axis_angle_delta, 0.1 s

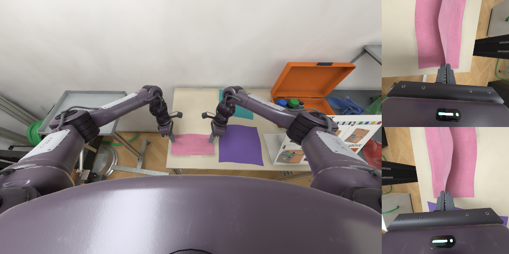R 415 -114 59, -37 25 -89, 92 -1 -39, 2. L 419 102 59, -38 -25 -89, -92 1 39, 2. Base. Head 0 60. Camera 123 0 726, 49 0 -87, 0 -100 0

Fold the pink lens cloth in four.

right position: 1.8 0.0 -1.8; rotation: 0.00 1.00 0.00 4.8; gripper: 0.0
left position: 1.9 0.0 -1.8; rotation: 0.05 1.00 0.00 4.8; gripper: 0.0
base: 0.0 0.0 0.0
